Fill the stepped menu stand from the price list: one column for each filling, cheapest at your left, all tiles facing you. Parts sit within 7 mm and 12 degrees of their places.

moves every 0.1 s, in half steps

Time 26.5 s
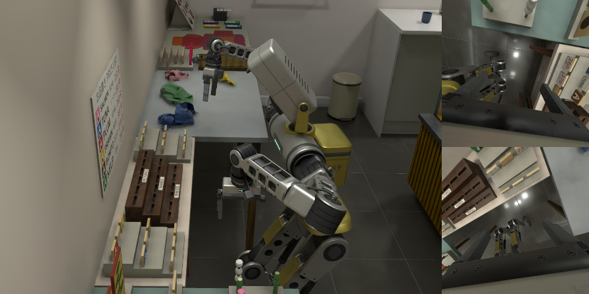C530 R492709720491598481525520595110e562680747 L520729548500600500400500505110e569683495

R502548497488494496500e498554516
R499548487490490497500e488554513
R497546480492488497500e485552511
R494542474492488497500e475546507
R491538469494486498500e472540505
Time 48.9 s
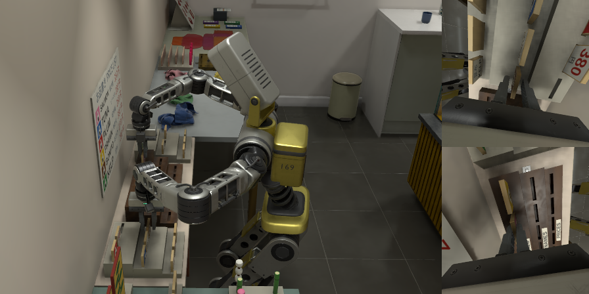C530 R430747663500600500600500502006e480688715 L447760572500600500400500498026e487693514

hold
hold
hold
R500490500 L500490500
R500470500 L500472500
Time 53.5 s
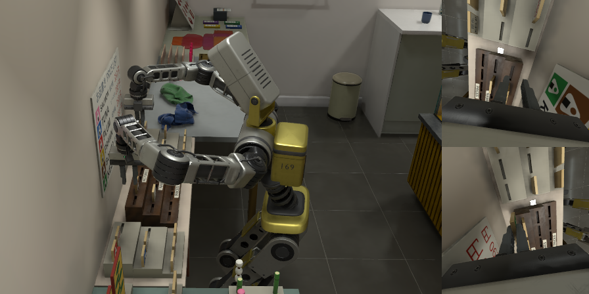C530 R425726688500600500600500502006e487682725 L429731592500600501400500498026e470677535

R514472402 L490508387
R514482399 L491512385e547526438
R514490399 L493514387e547524445
R514502399 L492518388
R513516401 L492520388
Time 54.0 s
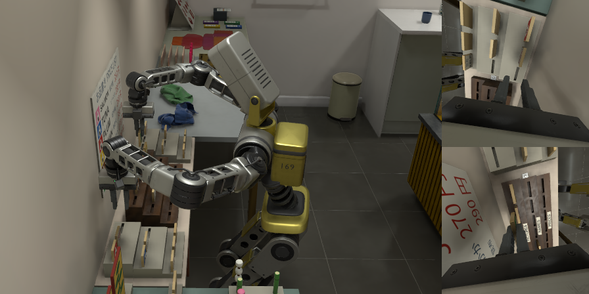C530 R429724661500600500600500502006e482677711 L427735562500600501400500498026e483684519

R513536411 L491526390
R511552427 L492530395
R506564455 L494534412
R501568481 L495538435
R500554497 L496538465
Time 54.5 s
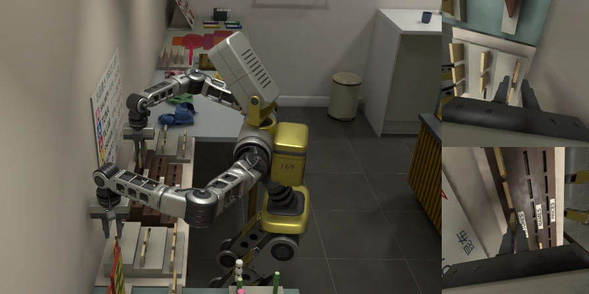C530 R430739647500600500600500502006e477683702 L425744539500600500400500498026e491693511

R500536500 L499532487
R500518500 L501518498
hold
L499500502
hold
R500500500 L499502502
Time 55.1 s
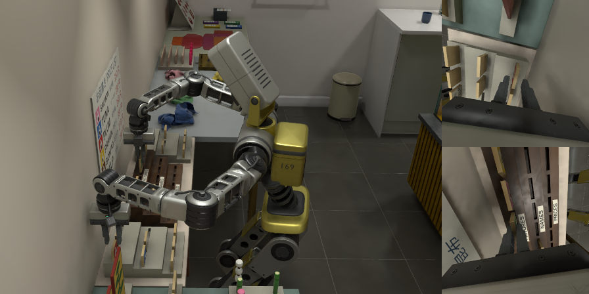C530 R430742647500600500600500502006e476685703 L425747538500600500400500498026e492694511

R500504500 L500510500
R502510501 L500522500
R502518501 L500530500
R500522500 L500532500
R500522500 L500526500e499496502
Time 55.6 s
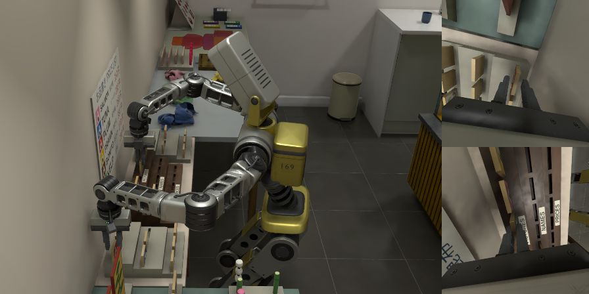C530 R430746647500600500600500502006e476686703 L425754538500600500400500498026e492695511

R500520500 L500518500e499494502
L499508502e500500500
R500504500
hold
R500500500500500500519 L500500500500500500474
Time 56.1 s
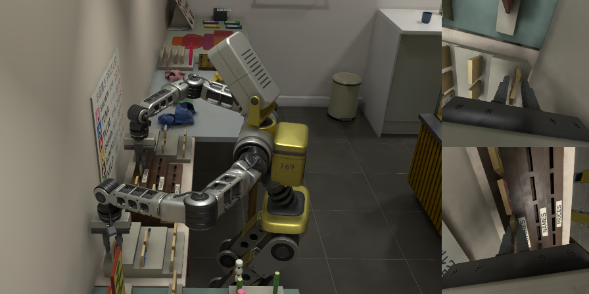C530 R431748647500600500600500502006e476688703 L425756539500600500400500498026e491695511

hold
hold
hold
R500496500 L500496500
R500476500 L500474500
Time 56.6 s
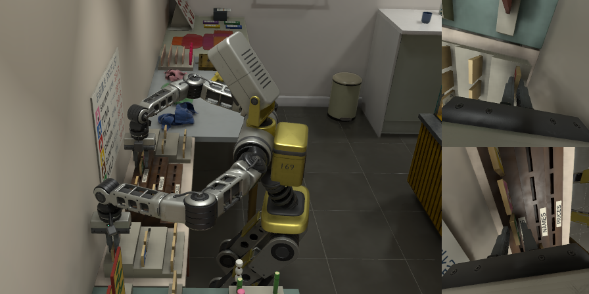C530 R431748647500600500600500502025e476688703 L425755539500600500400500498007e491695511

R500450500 L500446500
R500434503 L501420506
R503434512 L502406514
R508452543e520470534 L504412542
R517474576 L507430572
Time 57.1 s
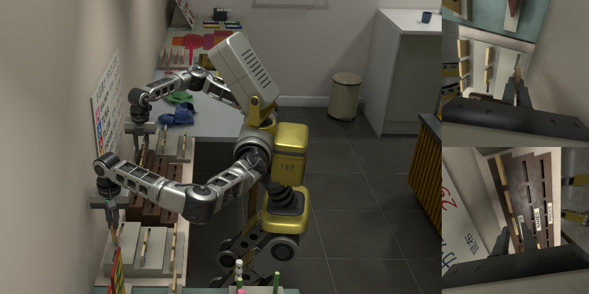C530 R432733653500600500600500502025e479681706 L426734545500600500400500498007e490690512

R521496597 L508454595e470464528
R523508605 L510476606e465462534
R524518606 L510494609500500500500e463468538
R524522606 L512504610e461474541
R524526604 L512512610e457476546
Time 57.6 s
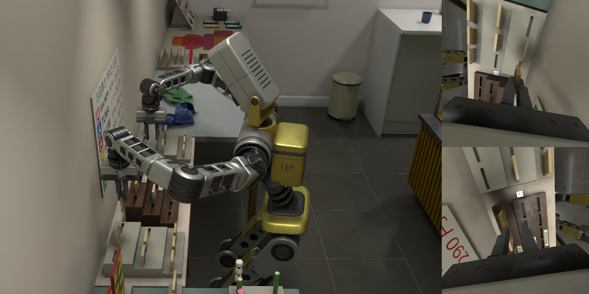C530 R438736681500600500600500502025e490682729 L428730573500600499400500498007e481681522

R522530602 L510518609
R522536602 L510524606
R521540597 L511528601
R519544580 L509532583
R512548558 L506534561
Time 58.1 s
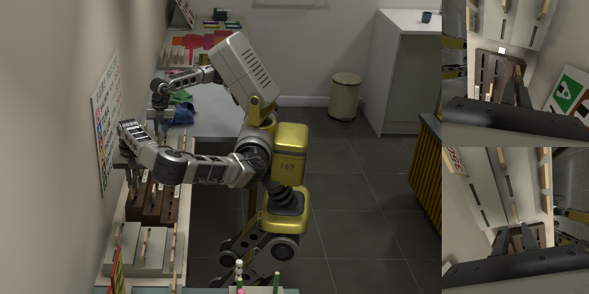C530 R444746705500600500600500502025e503689744 L431737598500600499400500498007e469678536

R508542530 L502532531
R503532510 L500528510e494502508
R500516500 L500516500
L498506499
hold
R498500499
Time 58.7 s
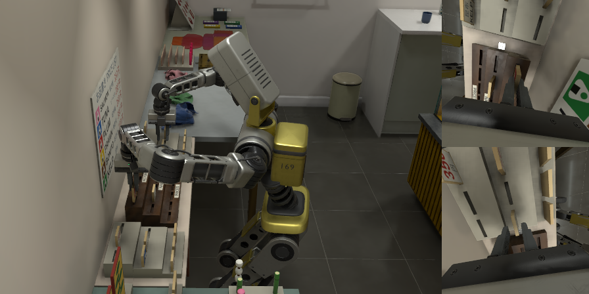C530 R444752708500600500600500502025e505692746 L431742601500600500400500498007e467679539

R498502499
R500510500 L500504500
R500522500 L500510500
R500530500 L500516500
R500532500e498504499 L502520501
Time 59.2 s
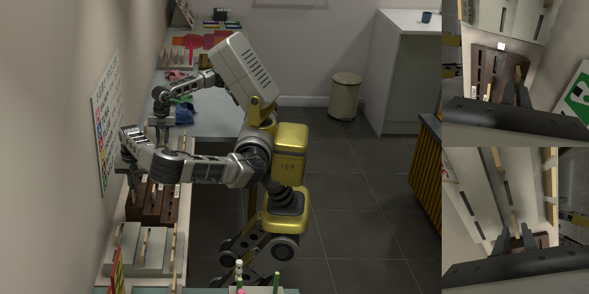C530 R444755708500600500600500502025e504694746 L431743601500600500400500498007e467679539

R500528500 L502522501
R500518500 L500522500
hold
L500504500
R500500500
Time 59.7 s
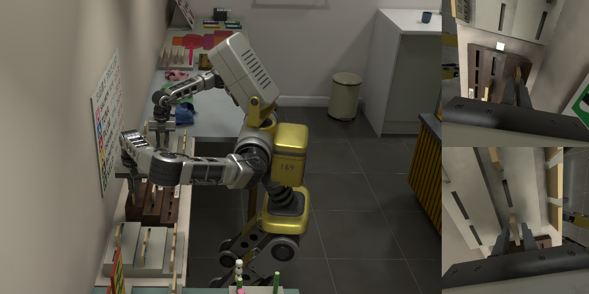C530 R444760708500600500600500502025e504694746 L431748601500600500400500498007e466681539

R500500500500500500474 L500500500500500500519
hold
hold
hold
R500490500 L500488500
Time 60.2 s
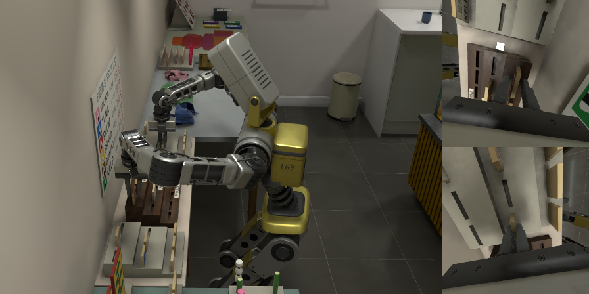C530 R444760708500600500600500502006e504694746 L431748601500600500400500498026e466681539

R500474500 L500464500
R500450493 L501442498
R500428483 L501430496
R501424464 L506440477e520478482
R500436441 L519462447e533490457
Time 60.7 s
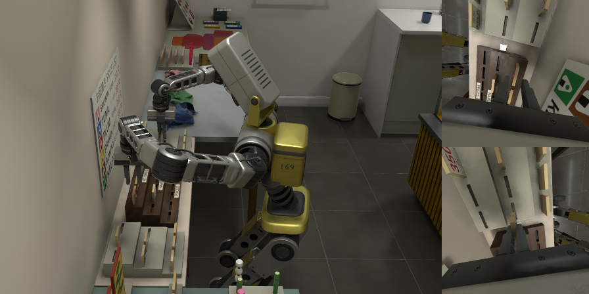C530 R444745703500600500600500502006e504689745 L432733598500600500400500498026e469677537

R501456420 L528490419e548508433
R502474408 L532510405
R502492405 L534522401
R500504404 L534528401
R501514407 L533536403
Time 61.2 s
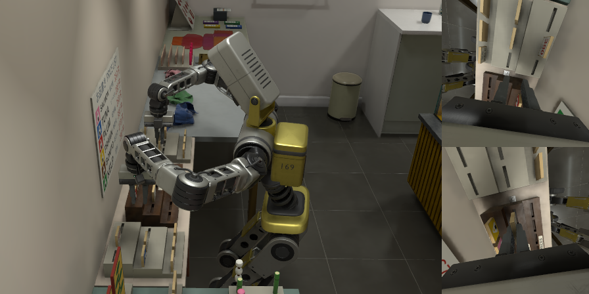C530 R445741681500600500600500502006e493684734 L440736575500600500400500498026e484684518

R503522411 L533542406
R502528425e465502453 L530548418
R501532447e476504465 L523552438
R499532470 L514550461
R500528490 L504538484
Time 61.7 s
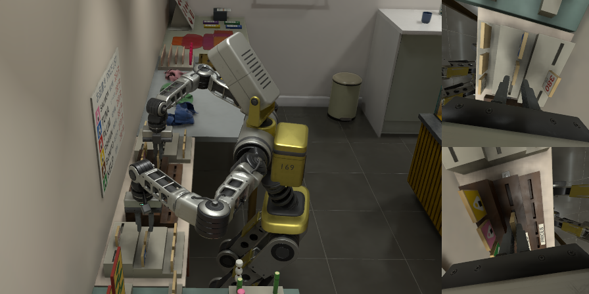C530 R445749663500600500600500502006e485685723 L447750555500600500400500498026e500698507

R498520499 L500524497
hold
L502504501
hold
L500500500
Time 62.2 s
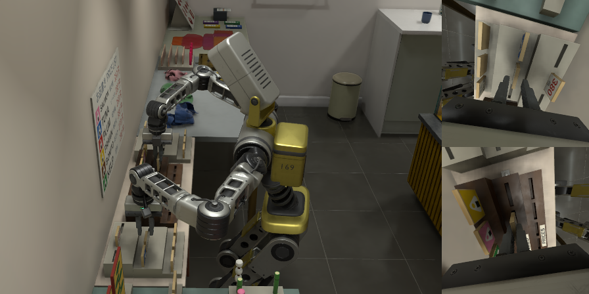C530 R445750663500600500600500502006e484687723 L447752556500600500400500498026e500698507

R502502501 L500504500
R502508501 L500516500
R500514500 L500526500
R500520500 L500532500
R500522500 L500530500
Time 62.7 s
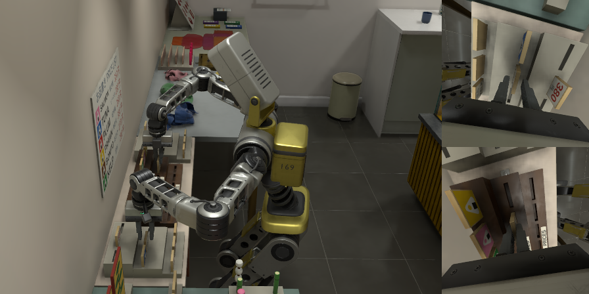C530 R445753663500600500600500502006e484688723 L447757556500600500400500498026e500699507

R500522500 L500524500
R500516500 L500514500
R500508500
hold
R500500500498500499519 L500500500500500500474
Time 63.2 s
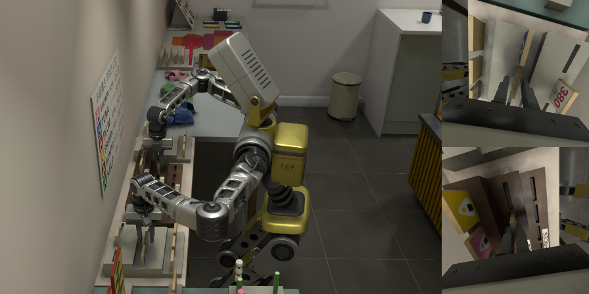C530 R445756663500600500600500502006e484690723 L447760556500600500400500498026e500700507

hold
R500502500500500500500
hold
hold
hold
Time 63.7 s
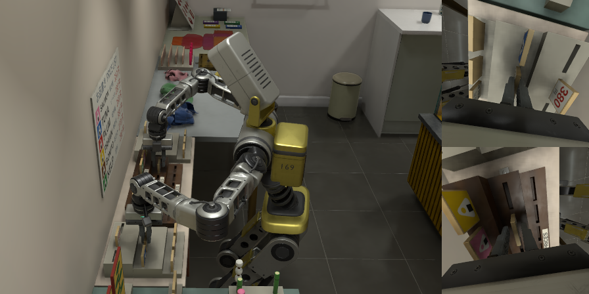C530 R445757663500600500600500502025e484690723 L447760555500600500400500498007e500700507

R500494500 L500496500
R500476500 L500476500
R500454500 L499454502
R500436503 L499442512e495478504
R503434510 L498438526
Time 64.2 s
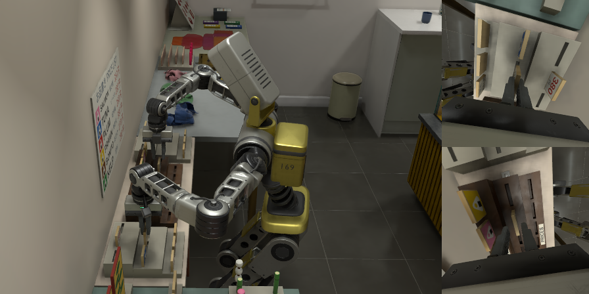C530 R445746664500600500600500502025e485686723 L447751557500600500400500498007e499698507

R509448536 L499438553
R518468564 L500442579
R523484588 L498448595
R526496598 L497456599
R527502603e567508568 L499462600e441440561
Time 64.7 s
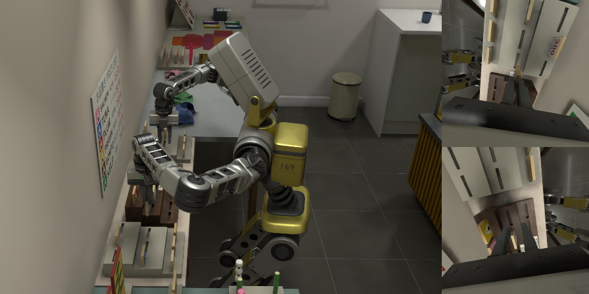C530 R450740684500600500600500502025e496684737 L446737579500600499400500498007e486685517

R527506603e569510562 L498466602
R528510601e569514555 L497470604
R526512600 L497476606
R526514600 L497482606
R525516602 L499488608
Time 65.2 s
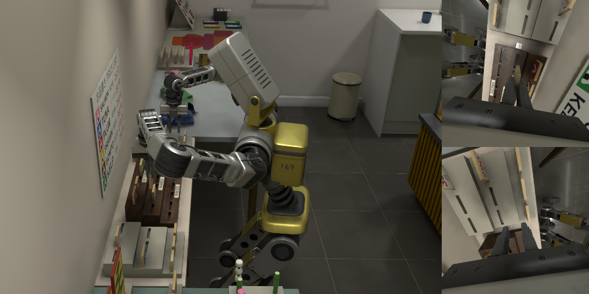C530 R457743711500600499600500502025e515689751 L446730607500600499400500498007e471672537

R526520600 L499500608
R526522600 L497514604
R526526598 L498538592e468500585
R525530592 L499558573e473510572
R519534576 L498572543
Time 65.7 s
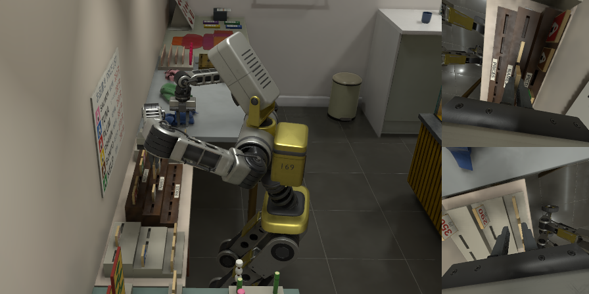C530 R464750736500600499600500502025e532696758 L446739631500600499400500498007e462671561

R513538554 L497574518
R506536526 L499560502
R501528508 L500540500
R502516501 L501520498
hold
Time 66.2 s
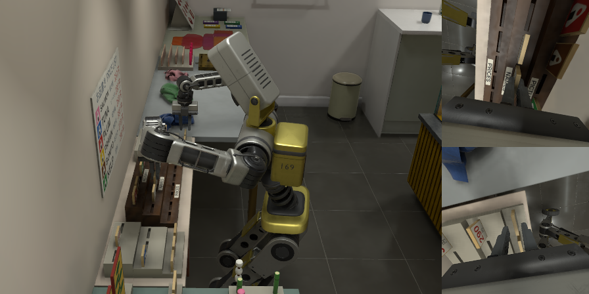C530 R466757742500600500600500502025e535699759 L445751632500600500400500498007e458677564

hold
hold
hold
hold
hold
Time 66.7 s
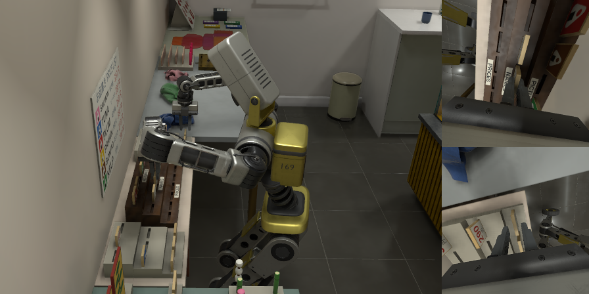C530 R466757741500600500600500502025e535699759 L445750632500600500400500498007e458677564

hold
hold
hold
hold
hold
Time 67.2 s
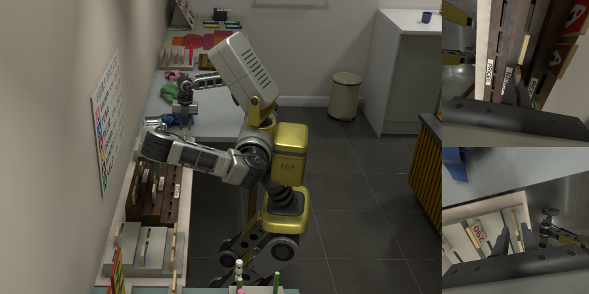C530 R466757741500600500600500502025e535699759 L445750632500600500400500498007e458677564

L499496502
L498494503497500500500
L499492504
R500502500 L499494504497500500500
R500510500 L499504502
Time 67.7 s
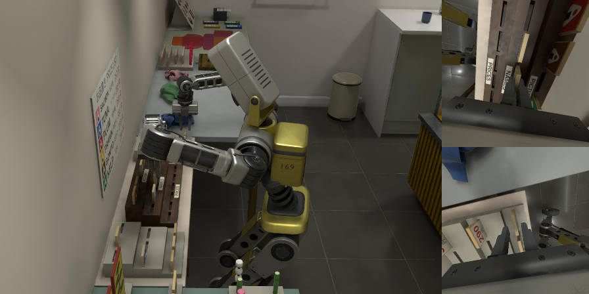C530 R466757741500600500600500502025e535699759 L445749633500600498400500498007e458676565

R500522500 L500514500
R498530499 L500522500
R500532500 L500522500
R500520500 L500514500
R500508500
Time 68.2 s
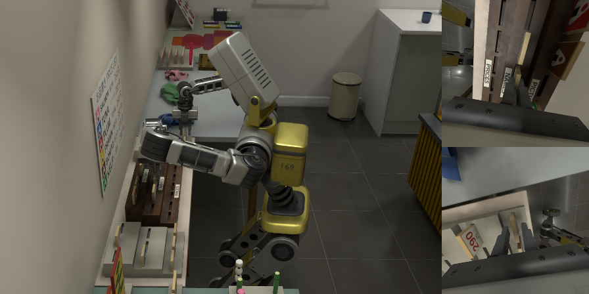C530 R466764741500600500600500502025e535700759 L445753633500600498400500498007e458678566

hold
hold
R500506500 L500512500
R500512500 L500518500
L499518502
hold
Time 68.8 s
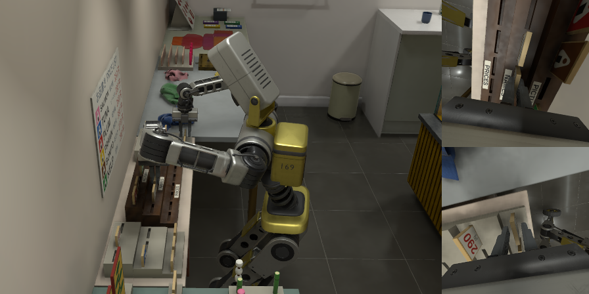C530 R466765741500600500600500502025e535701759 L445755632500600497400500498007e457679566

hold
hold
R500502500500500500474 L499500502500500500519
hold
hold
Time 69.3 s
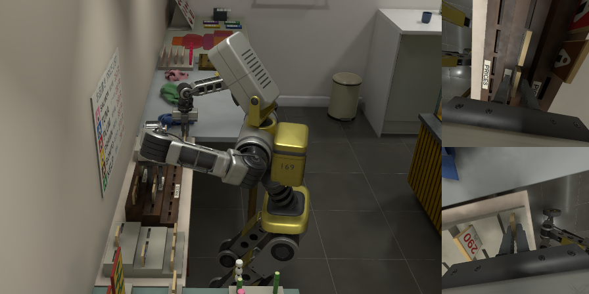C530 R466765741500600500600500502006e535701759 L445756633500600497400500498026e457679566

hold
R499498502 L500496500
R499482502 L500476500
R500460500e503488500 L500454500
R501434498e506478499 L500432497
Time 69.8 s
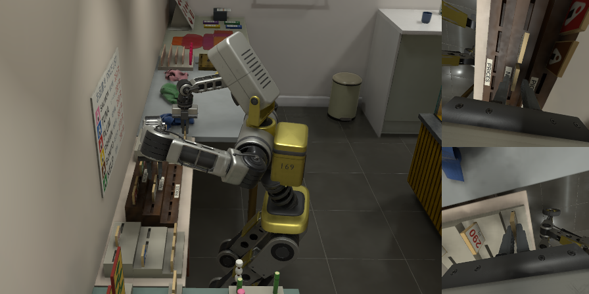C530 R466760741500600500600500502006e535700759 L445749633500600497400500498026e458677566

R501418496 L498422489
R494416481 L490430463e524468460
R486424461 L482446436
R477440439 L477466412
R473458424 L474478402501500498500
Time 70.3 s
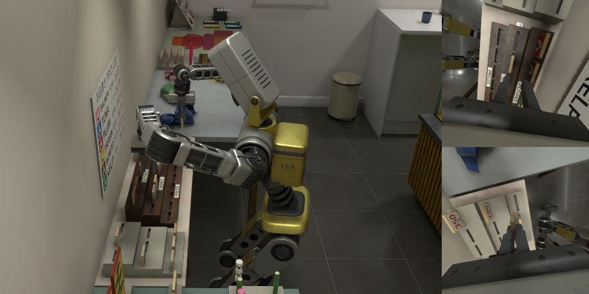C530 R463741734500600500600500502006e531693758 L442735620500600498400500498026e464671553

R472474416 L474490400
R472484413 L474496400502500501500
R470494412 L474500400e537516428
R470498412 L474504400
R470504412e440476464 L472508399
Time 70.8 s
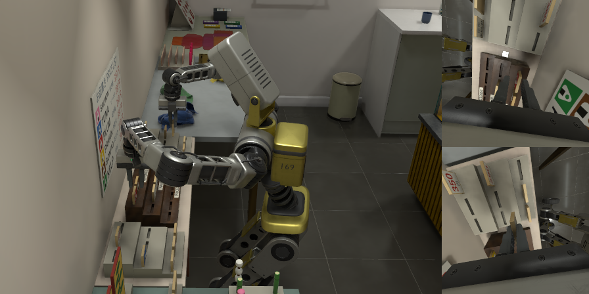C530 R455737711500600500600500502006e515688751 L435734594500600499400500498026e473676533

R470510412e439482461 L472512399
R470514412e437490457 L474514400500500500500
R472518413e440494454 L475516401
R472522419 L474522402
R475528425 L475528408500500500500
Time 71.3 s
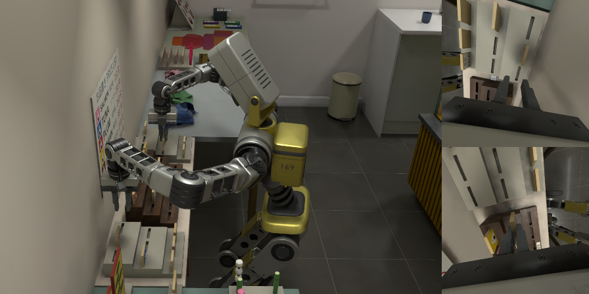C530 R448741688500600500600500502006e498685739 L428738567500600500400500498026e482685520

R481536444 L479534426
R487538463 L486536448
R494532484 L494534474
R498524496 L499528492
R502514501 L500516500
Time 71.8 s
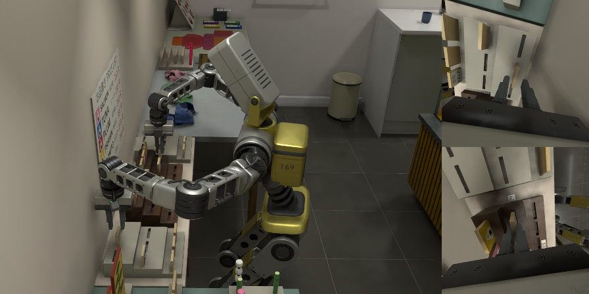C530 R445750679500600500600500502006e491688733 L425747555500600500400500498026e485690516

hold
R500500500
hold
L499502502
R500504500 L499510502
R500510497 L500522500
R500518497 L500530500
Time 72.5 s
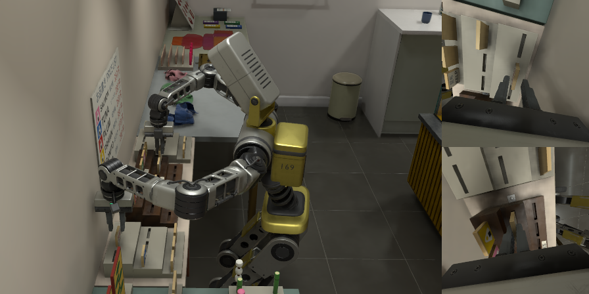C530 R445752679500600500600500502006e491689733 L425749555500600500400500498026e485691516

R500522500 L500532500e496502502
R502522501 L500526500
R500520500 L500518500
R500512500 L500510500
hold
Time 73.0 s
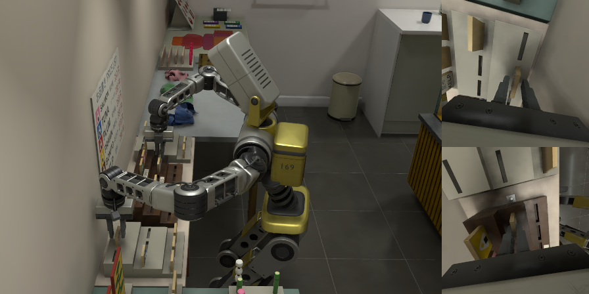C530 R445756679500600500600500502006e491691733 L425755555500600500400500498026e484691516

hold
R500502500500500500519 L500500500500500500474
hold
hold
hold
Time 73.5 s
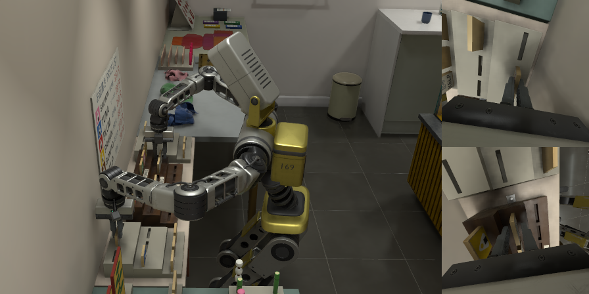C530 R445757679500600500600500502025e491691733 L425755555500600500400500498007e484692516

R500498500 L500496500
R500490500 L500474500
R500478500 L502448501
R500466500 L501422506
R499458502 L502406514
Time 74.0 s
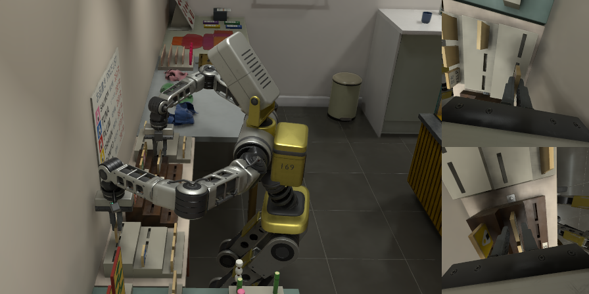C530 R445753679500600500600500502025e491689733 L425746555500600500400500498007e485689516

R499460504 L511410540e494462515
R500466510 L519428566
R501472526 L524450589
R500476542 L526470600
R497482555 L528484604
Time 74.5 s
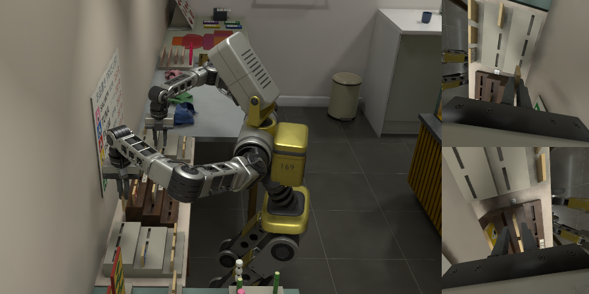C530 R445744684500600500600500502025e494686736 L430729574500600499400500498007e480680523

R497486559e530494527 L530494605e468468548
R499492563 L530500605e466468554
R499494563 L530504605e465472559
R499496563 L529510607e463476565
R499498563 L527514606e464480570
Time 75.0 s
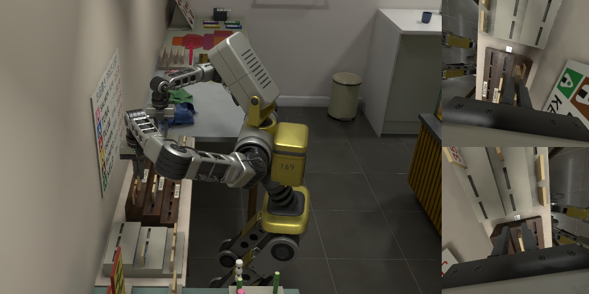C530 R444741700500600500600500502025e502686743 L438729602500600499400500498007e471672538

R499500563 L528516604e465484576
R499502563 L530518603e467488580
R499502563 L528520604e471490585
R499504563 L528522604e476494588
R500506562 L528524604e481498592
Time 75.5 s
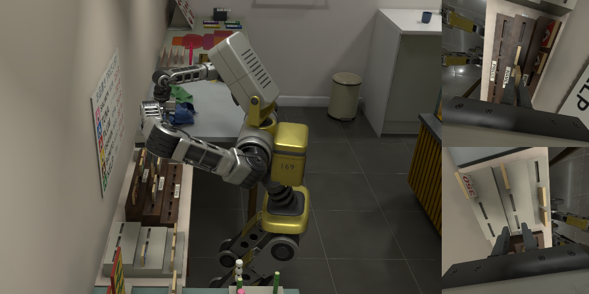C530 R444742715500600500600500502025e509688748 L445733627500600499400500498007e463669561

R500506562 L528526601
R499508563 L528530601
R499512563 L528532601
R500514559 L528534601
R500518554 L527538599
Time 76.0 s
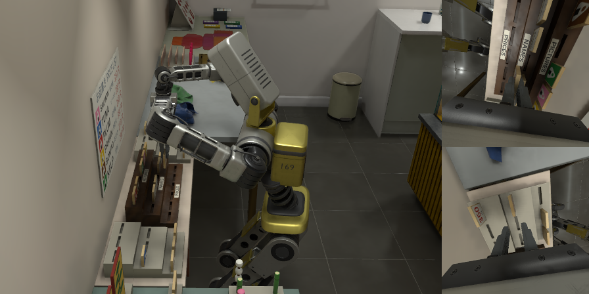C530 R444744734500600500600500502025e514691751 L453742657500600499400500498007e460673587

R498520543 L527542596
R498522533 L525546592
R499524519 L519550576
R500526507 L515552555e515530555
R500520500 L507544527
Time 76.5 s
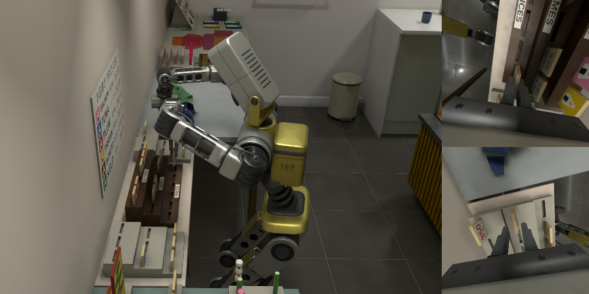C530 R444750741500600500600500502025e515694752 L459754678500600499400500498007e463682609

R501512498 L501534508
R501506498 L498518499
hold
hold
hold
hold
